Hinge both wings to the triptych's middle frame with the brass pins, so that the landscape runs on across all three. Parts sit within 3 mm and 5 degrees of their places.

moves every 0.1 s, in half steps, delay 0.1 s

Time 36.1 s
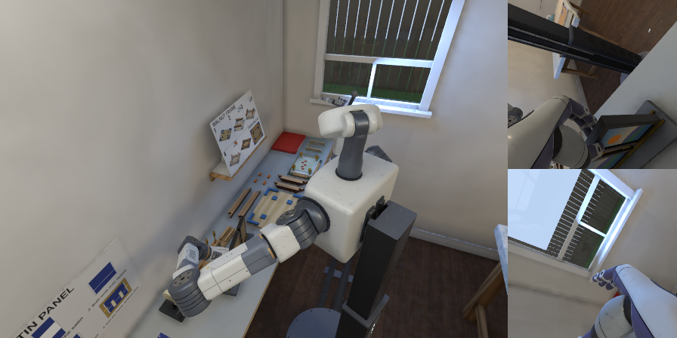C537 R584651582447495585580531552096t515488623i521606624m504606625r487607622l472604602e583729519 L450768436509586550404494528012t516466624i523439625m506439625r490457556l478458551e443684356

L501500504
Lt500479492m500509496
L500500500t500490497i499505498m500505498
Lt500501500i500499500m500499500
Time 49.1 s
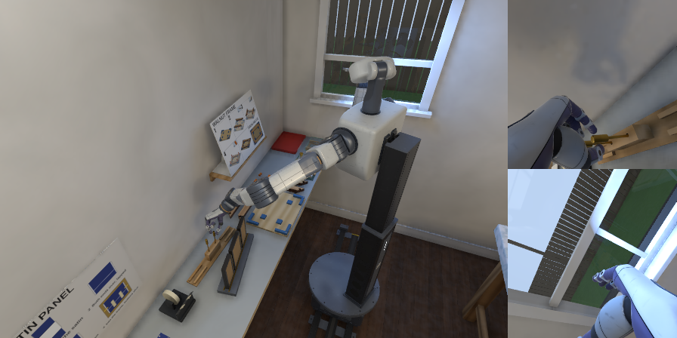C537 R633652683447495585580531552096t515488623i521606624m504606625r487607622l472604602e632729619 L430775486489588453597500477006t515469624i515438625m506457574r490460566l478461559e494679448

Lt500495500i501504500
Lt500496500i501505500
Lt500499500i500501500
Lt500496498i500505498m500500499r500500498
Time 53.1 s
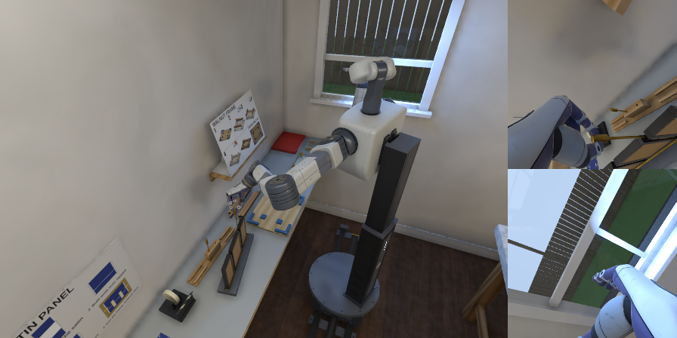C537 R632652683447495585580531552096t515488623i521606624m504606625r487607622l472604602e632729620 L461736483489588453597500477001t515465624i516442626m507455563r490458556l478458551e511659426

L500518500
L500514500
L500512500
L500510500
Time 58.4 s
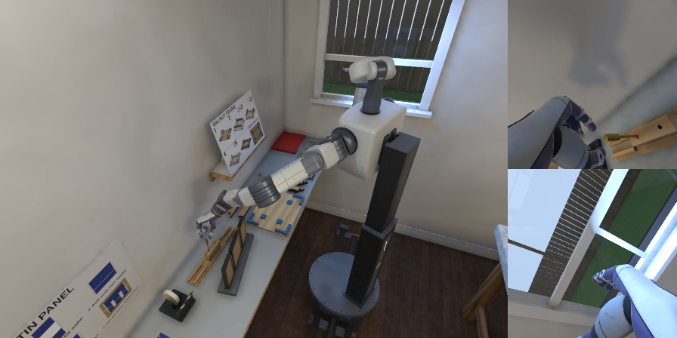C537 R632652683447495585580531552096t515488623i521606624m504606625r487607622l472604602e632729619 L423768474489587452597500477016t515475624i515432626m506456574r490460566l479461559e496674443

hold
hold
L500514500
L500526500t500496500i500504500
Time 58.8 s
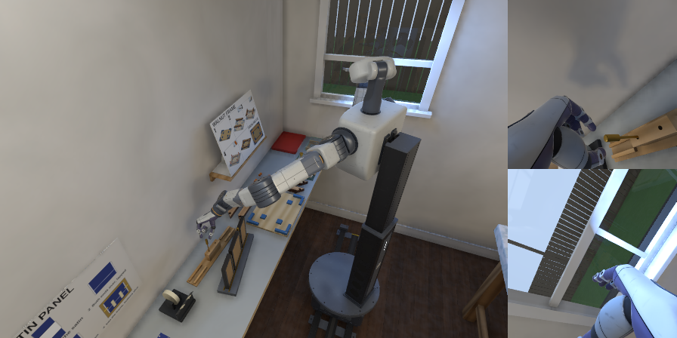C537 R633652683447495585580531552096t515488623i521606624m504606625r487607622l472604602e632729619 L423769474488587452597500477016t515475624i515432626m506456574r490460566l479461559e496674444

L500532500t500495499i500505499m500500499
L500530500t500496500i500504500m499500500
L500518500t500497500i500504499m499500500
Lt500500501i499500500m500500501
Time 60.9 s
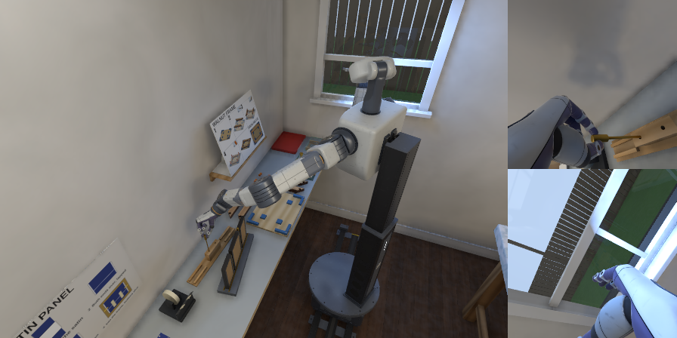C537 R633652683447495585580531552096t515488623i521606624m504606625r487607622l472604602e632729619 L423764474488587452597500477000t515464624i516442625m506456568r490460559l479461554e497671441

L500470500m500500497l500499498
L500484500
Lm500500497r499499499l500499499
hold
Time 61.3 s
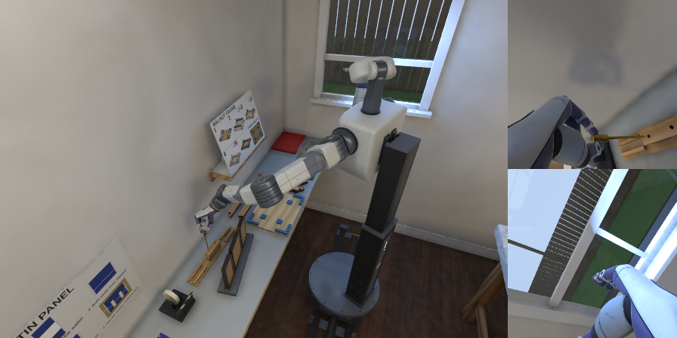C537 R633652683447495585580531552096t515488623i521606624m504606625r487607622l472604602e632729619 L423759474488587452597500477000t515464624i516441625m507456564r490459557l479459551e498670439

L500500500
Lm500499499r500498499l500499500
L502492499
L503478497
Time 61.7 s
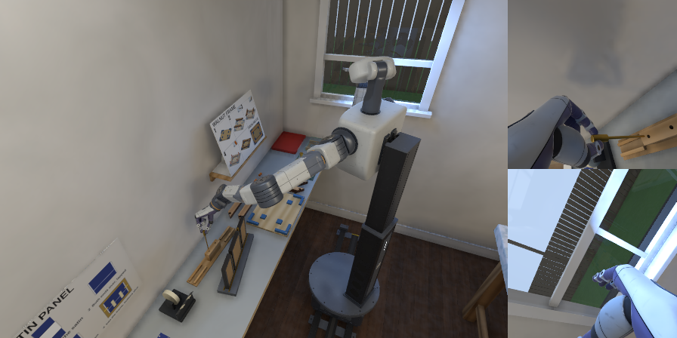C537 R632652683447495585580531552096t515488623i521606624m504606625r487607622l472604602e632729619 L423758474488587452597500477001t515464624i516441625m507455562r490457556l478458551e499670439

L510456492
L519436484
L532424477
L545422465
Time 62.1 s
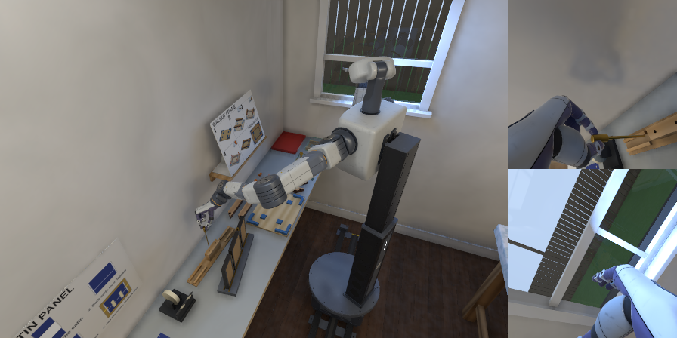C537 R632652683447495585580531552096t515488623i521606624m504606625r487607622l472604602e632729619 L426747471488587452597500477001t515464624i516441625m507455562r490457556l478458551e504664433

L556426457
L564434449e573458439
L568444448e577464444
L570456447
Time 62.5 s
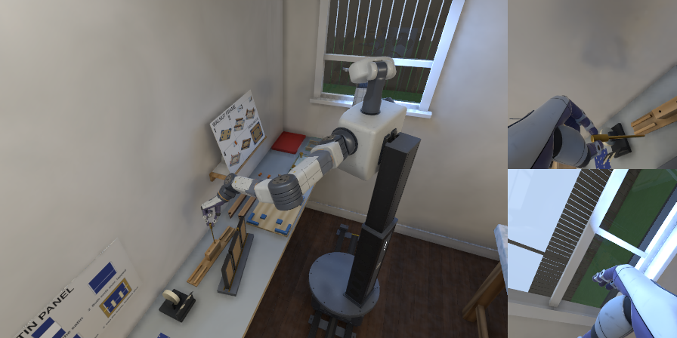C537 R633652683447495585580531552096t515488623i521606624m504606625r487607622l472604602e632729620 L439733462488587453597501476001t515464624i516441625m507455562r490457556l478458551e518656421

L570474447
L564492449
L551510461
L529522476
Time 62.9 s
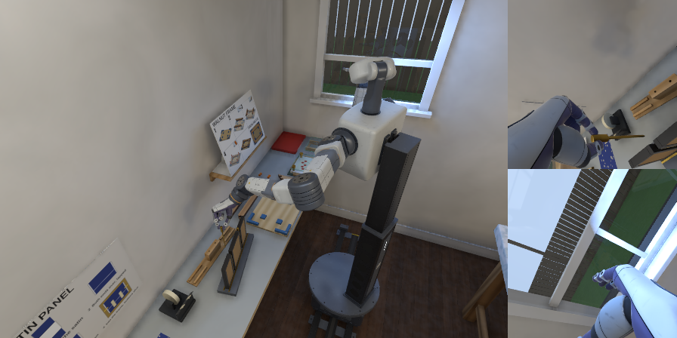C537 R633652683447495585580531552096t515488623i521606624m504606625r487607622l472604602e631729620 L452730451488587452597501476001t515464624i516441625m507455562r490457556l478458551e531649414

L513522489
hold
hold
L501500502
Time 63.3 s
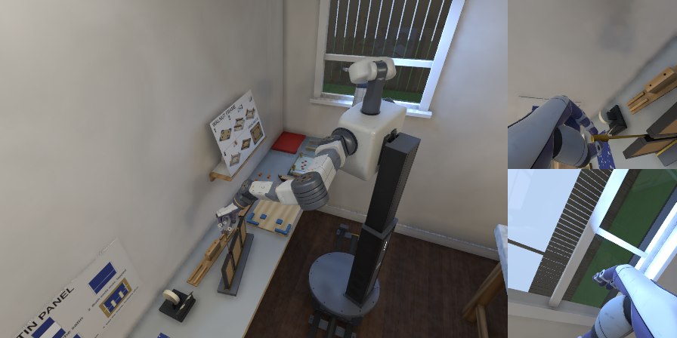C537 R632652683447495585580531552096t515488623i521606624m504606625r487607622l472604602e632729620 L453733450488587452597500477001t515464624i516441625m507455562r490457556l478458551e531648414

hold
L500502500
L500508500
L500516500
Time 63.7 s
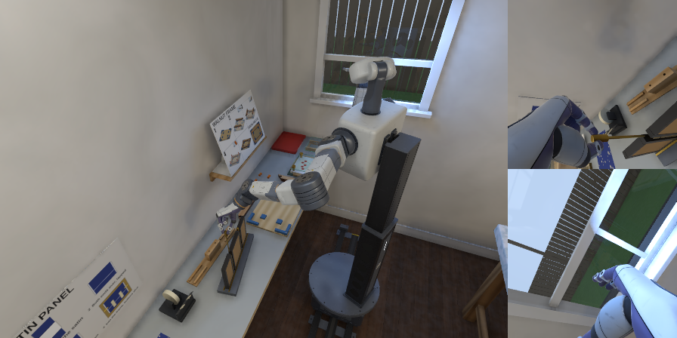C537 R633652683447495585580531552096t515488623i521606624m504606625r487607622l472604602e632729620 L453734450488587452597500477001t515464624i516441625m507455562r490457556l478458551e531649414

L501520502
L500520500
L500518500
L500516500
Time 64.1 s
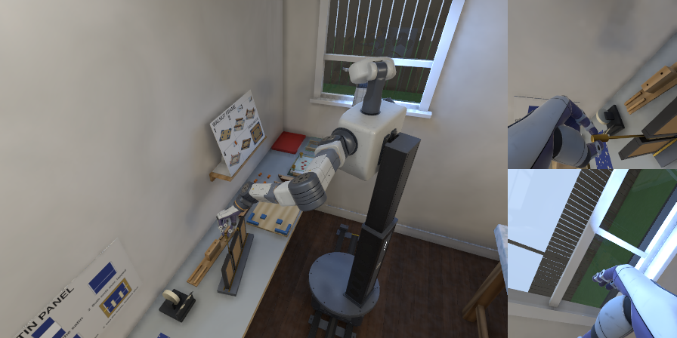C537 R633652683447495585580531552096t515488623i521606624m504606625r487607622l472604602e632729620 L453738450489587452597500477001t515464624i516441625m507455562r490457556l478458551e529650415

L501512502
L500510500
L500506500
hold
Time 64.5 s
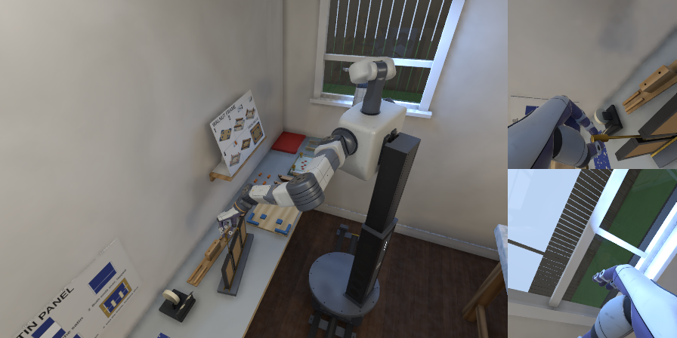C537 R632652683447495585580531552096t515488623i521606624m504606625r487607622l472604602e632729620 L453740450489587452597500477001t515464624i516441625m507455562r490457556l478458551e528650415

hold
L501510497
L502520495
L502528495e494512500
L501530497
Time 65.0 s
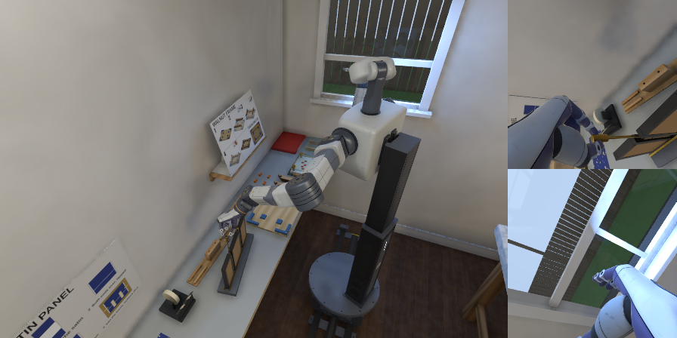C537 R633652683447495585580531552096t515488623i521606624m504606625r487607622l472604602e632729620 L454743450489587452597500477001t515464624i516441625m507455562r490457556l478458551e527652415

L500530500
L502534499
L500542500
L500550500
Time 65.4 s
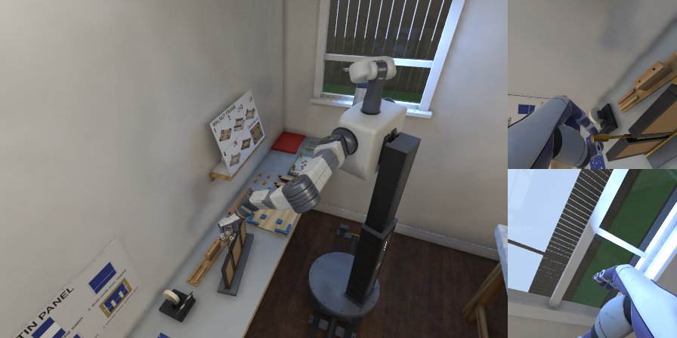C537 R633652683447495585580531552096t515488623i521606624m504606625r487607622l472604602e632729619 L454750449488587452597500477001t516464624i516441625m507455562r490457556l478458551e523654417

L500554500
L500554500
L500548500
L501538502
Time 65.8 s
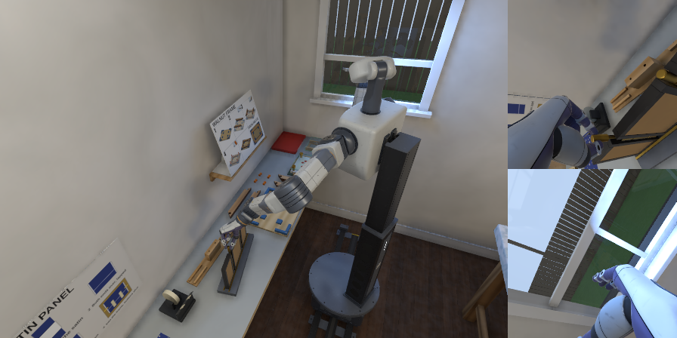C537 R632652683447495585580531552096t515488623i521606624m504606625r487607622l472604602e632729619 L454761449489587452597500477001t516464624i516441625m507455562r490457556l478458551e517658421

L501526502
L500518500
L500510500
Lt500494498i501506498
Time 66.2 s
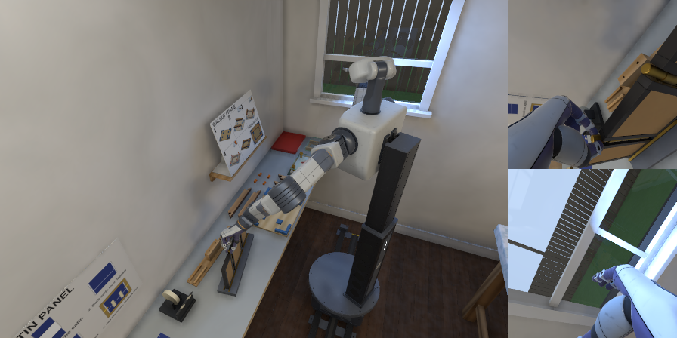C537 R633652683447495585580531552096t515488623i521606624m504606625r487607622l472604602e632729619 L454766449488587452597500477001t515464624i516442625m507455562r490457556l478458551e514659423

Lt500498499i500502499
Lt500501500i500499500
Lt500503500i499497500
Lt500505500i499495500
Lt500508500i499493500m500501505r500502503l501502502
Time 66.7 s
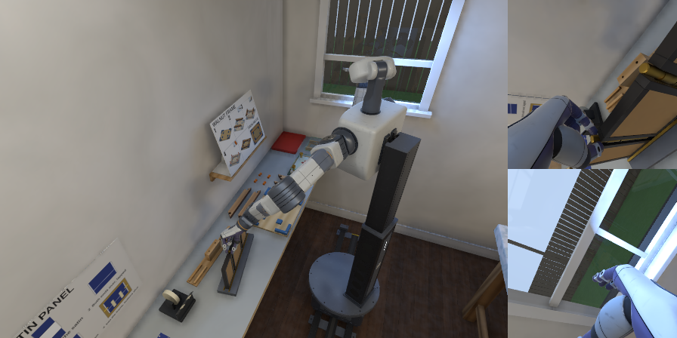C537 R633652683447495585580531552096t515488623i521606624m504606625r487607622l472604602e632729619 L454766450488587452597500477005t515467624i515438625m507455562r490457556l478458551e514659423

Lt500506500i500495500m500501504r500501503l500501503
Lt500503500i500498500m500501507r500502507l501502505
Lm500500503r500500504l500501503
Lr500501503l501502503
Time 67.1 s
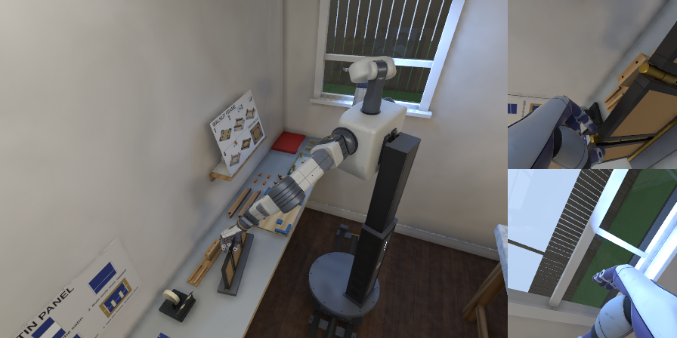C537 R633652683447495585580531552096t515488623i521606624m504606625r487607622l472604602e632729619 L454766449488587452597500477013t515473624i515434625m507456569r490459563l479461557e514659423

Lm500500502r500500502l500501503
Lr500500502
Lr500500502
Lm499500502r500500502l500500501
L500494500t500513500i500487500m499500502
L500480500m500500502r500501501
L503460501m500500502
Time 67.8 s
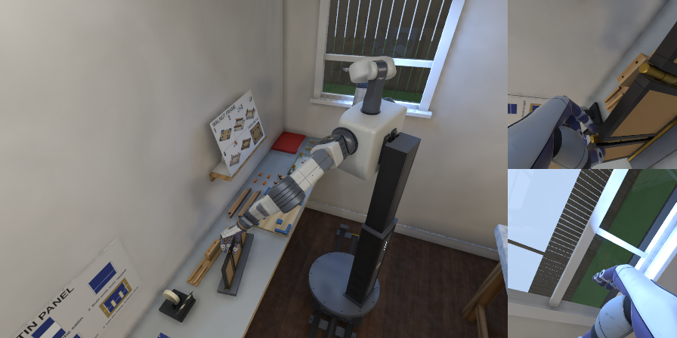C537 R632652683447495585580531552096t515488623i521606624m504606625r487607622l472604602e632729619 L454765450488587452597500476021t515478624i515427625m506457572r490459565l478461559e515659422

L505438502m500500502
L517424506e550474470
L533420513e560474466
L541422518
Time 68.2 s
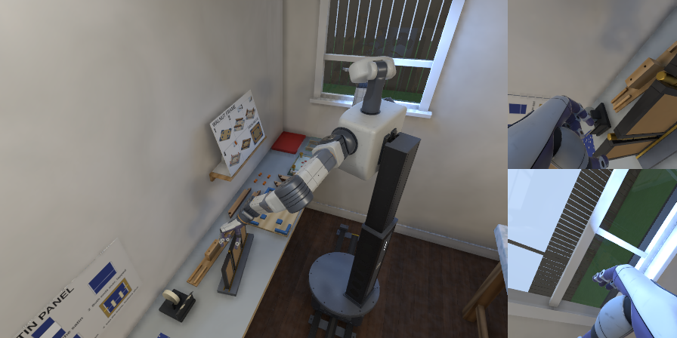C537 R632652683447495585580531552096t515488623i521606624m504606625r487607622l472604602e632729619 L456752450488587452597500477032t515486624i515421625m506457574r490460566l478461559e524654417

L544430519
L536446514
L523464510
L513480506
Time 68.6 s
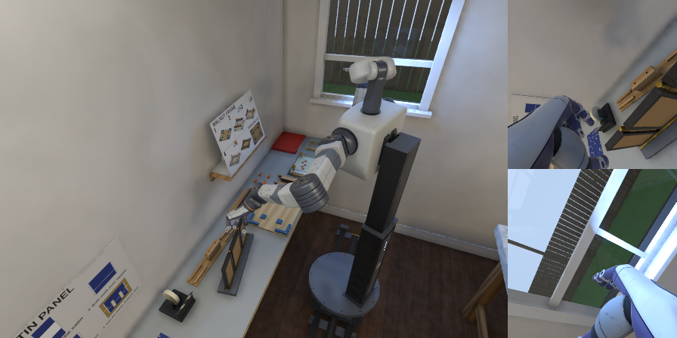C537 R633652683447495585580531552096t515488623i521606624m504606625r487607622l472604602e632729620 L464739454488587452597500477032t515486624i515421625m506457574r490460566l478461559e532649413

hold
hold
L500500500
hold
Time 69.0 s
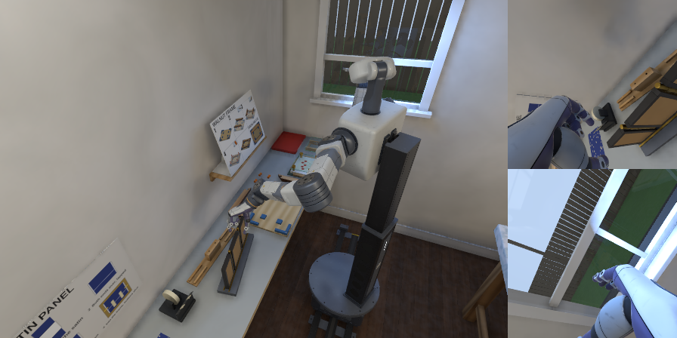C537 R632652683447495585580531552096t515488623i521606624m504606625r487607622l472604602e632729620 L465737454488587452597500477032t515486624i515421625m506457574r490460566l478461559e533649413

hold
hold
hold
hold
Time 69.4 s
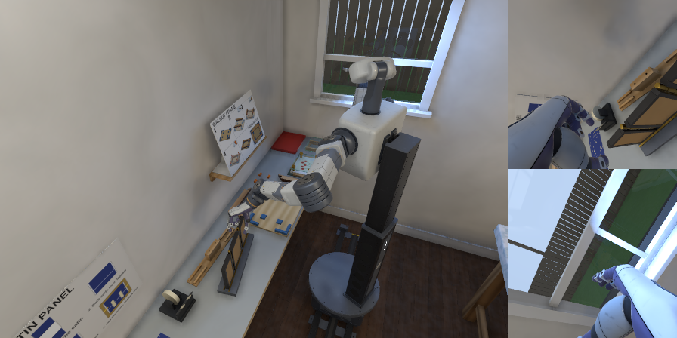C537 R633652683447495585580531552096t515488623i521606624m504606625r487607622l472604602e632729620 L465737454488587452597500477032t515486624i515421625m506457574r490460566l478461559e533649413

hold
hold
hold
hold
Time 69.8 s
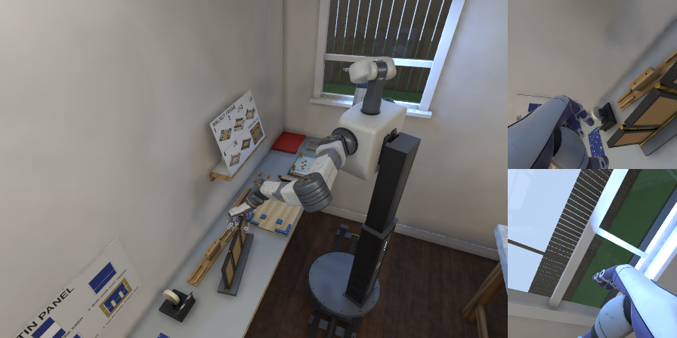C537 R632652683447495585580531552096t515488623i521606624m504606625r487607622l472604602e632729620 L465737454488587452597500477032t515486624i515421625m506457574r490460566l478461559e533649413

done
